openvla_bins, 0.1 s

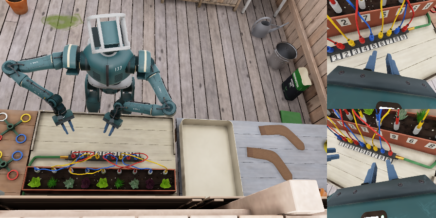R -563 130 1605, 23 85 48, -83 43 -36, 27. L -353 148 1688, -42 82 38, -86 -49 11, 27. Base. Camera 1775, 16 -45 -88

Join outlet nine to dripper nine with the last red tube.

127 126 135 132 126 128 63 146 126 130 132 131 129 63 128 128 128
